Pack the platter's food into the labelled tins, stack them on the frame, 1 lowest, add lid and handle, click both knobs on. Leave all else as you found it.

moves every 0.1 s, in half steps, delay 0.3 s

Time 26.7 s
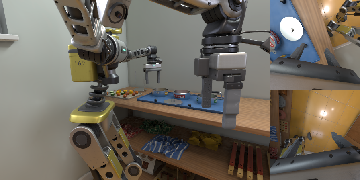C512 R541533331500600500490500401110e472461319 L525546520502600494404500471069e467505570

L450518594e404484461
L449518592498500501497e417476460
L446518591e428468462
L446518591500500500496
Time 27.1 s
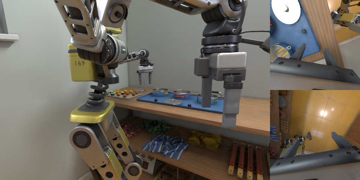C512 R541533331500600500490500401110e472460319 L514551540502600493404500470062e441507561

L446518589
L442518586500500500497
L442518586499498498500e472502475
L440518585499498498496e481508480
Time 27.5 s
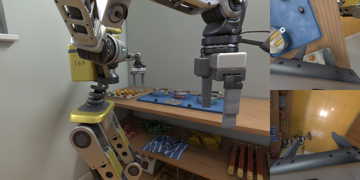C512 R541533331500600500490500401110e472460319 L502555560502600492405500470055e428502553

L439520583e488506487
L439520583500500500497e497498497
L439518583e503500503
L440518581e511502511
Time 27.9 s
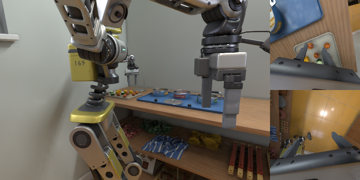C512 R541533331500600500490500401110e472460319 L488559579503600491405500469048e424502549

L449516571500500500500e514504514
L462512554
L480508530
L495504509501500502497
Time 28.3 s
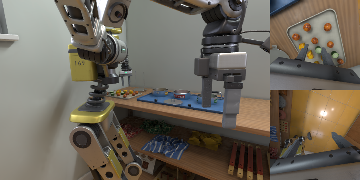C512 R541533331500600500490500401110e472460319 L475563597503599490405500469045e425503550

hold
hold
hold
hold
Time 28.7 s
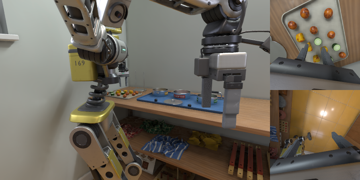C512 R541533331500600500490500401110e472460319 L471564603503599490405500469042e426503551

L494520491
L489544483
L490558485e492506490
L494562490500500500497e502492504
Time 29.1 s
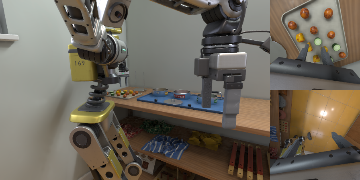C512 R541533331500600500490500401110e472460319 L470566602503599490405500469042e426503550

L496552495e506482510
L499536498500500500497e509486511
L500518500e504492505
L500504500500500500497e500498500
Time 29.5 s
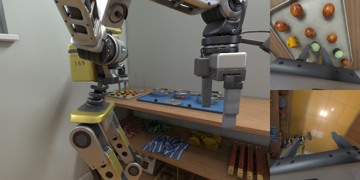C512 R541533331500600500490500401110e472460319 L469579600503599490405499469039e425502550

L500500500e500498500
L500500500500500500497
hold
hold
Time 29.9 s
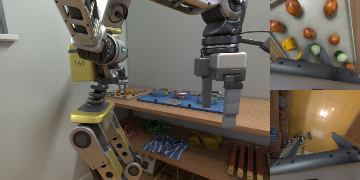C512 R541533331500600500490500401110e472460319 L469581600503599490405499469034e426501551

L500470500500500500496e496468500
Re498498501 L502438499502500499509e497432503
Re500502500 L520424490500496500500e500424504
L540426477500488500497
L566454465500480500509
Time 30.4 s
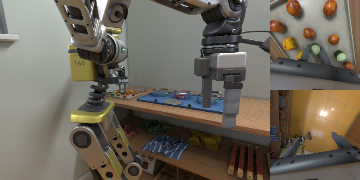C512 R541533331500600500490500401110e472460319 L469577600503599490405500469032e426494552

L584484453500474500500
L595500446500472500500e526496522
L595502446501472502500e532500526
L595500448501470502500e543500532
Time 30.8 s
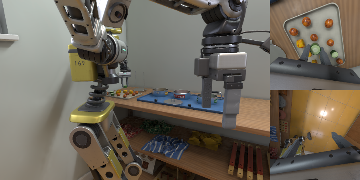C512 R541533331500600500490500401110e472460319 L480564594504600491409500458032e428485553

L595500446500470500500e550500533
L595500446502470499500e552504533
L595498446502470499500e561510533
L595498446500470500500e567510533
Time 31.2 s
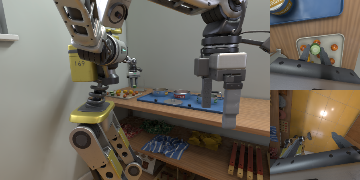C512 R541533331500600500490500401110e472460319 L501564582504600493420499440032e437485560

L595500446500470500500e577512531
L595500448500470500500e585516528
L595500446500472500500
L594500449502472499500
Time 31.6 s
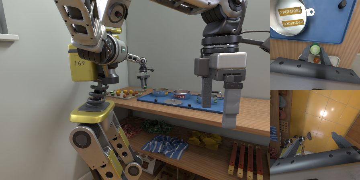C512 R541533331500600500490500401110e472460319 L522564570505600495436499423032e453487568

L593500447502470499500
L595500446499470498500
L595500446499470498500
L595500446502470499500
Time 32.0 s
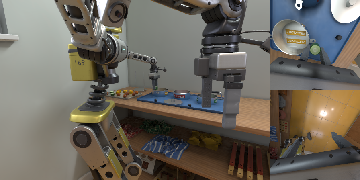C512 R541533331500600500490500401110e473460319 L543564558506600497454500411032e474490572

L593500447502472499500
L593498447499472498500
L594498449499470498500
L595500448501470497500
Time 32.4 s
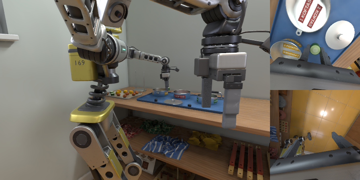C512 R541533331500600500490500401110e472460319 L564564546507600499475500403032e497493569

L597500446501472497500e589504449
L595498446501472497500
L595496448501472497500
L593500447499472498500
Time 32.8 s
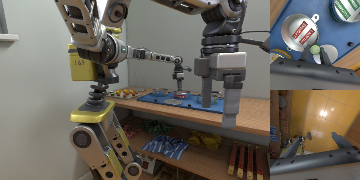C512 R541533331500600500490500401110e472460319 L585564534508600500497500400032e518496559

L591502448498472496500
L579500455500476496500
L564500465501482497500
L536500481501490497500
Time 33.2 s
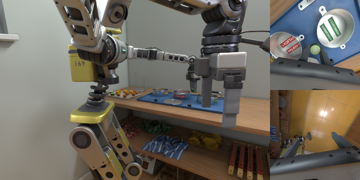C512 R541533331500600500490500401110e472460319 L607564522508600502519500402032e536498541

hold
hold
hold
hold
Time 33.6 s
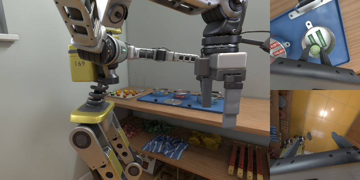C512 R541533331500600500490500401110e472461319 L618564516510599503531500405032e543499531

L507522508
L512546514
L507560508
L503560503500500500500
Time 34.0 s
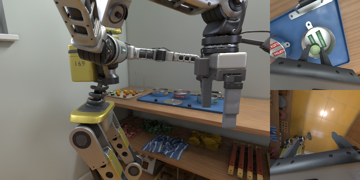C512 R541533331500600500490500401110e472461319 L618564516510599503530500405032e543500530

L500548500
L499534498
L500516500
hold
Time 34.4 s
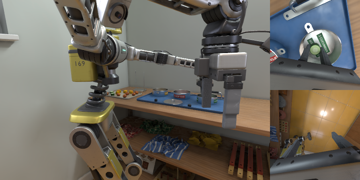C512 R541533331500600500490500401110e472461319 L619577518510599503531500405032e544506524

hold
L500500500
hold
L500500500500500500510
L500496500500500500507
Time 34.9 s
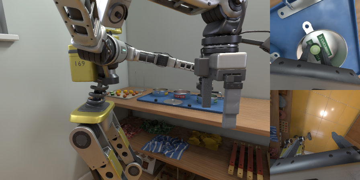C512 R541533331500600500490500401110e472461319 L619580518510599503531500405032e544507524

L500482500
L500458500
L494432502
L488414507
L467426520501504502500
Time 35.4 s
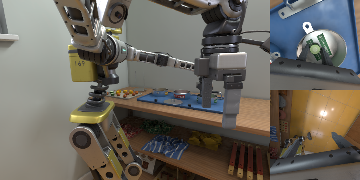C512 R541533331500600500490500401110e472461319 L619577518510599503531500405039e544505525

L435460537501510502500
L412488549499512503500
L405502552499512503500
L404508550501512502500
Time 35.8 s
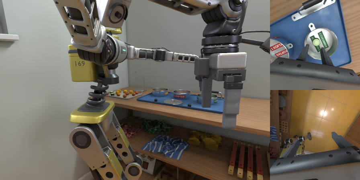C512 R541533331500600500490500401110e472461319 L614561521510599504528501404039e537497540

L404512550502514504500
L403512553500514504500
L405510552500512504500
L405510552499512503500
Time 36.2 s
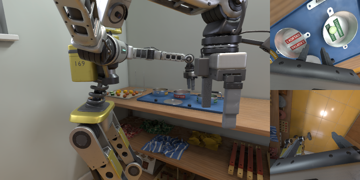C512 R541533331500600500490500401110e472461319 L593561532510599503519501402039e519496558

L405510552499514503500
L405508552502512504500
L406508551502512504500
L406508551499514503500
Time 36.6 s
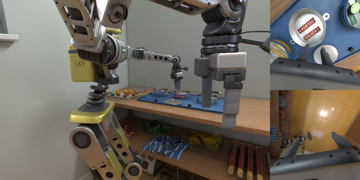C512 R541533331500600500490500401110e472461319 L572563543508600502509501400039e498494568

L406508549499512503500
L406506551501512502500e406486502
L406508551501512502500e405490494
L406508551499512503503
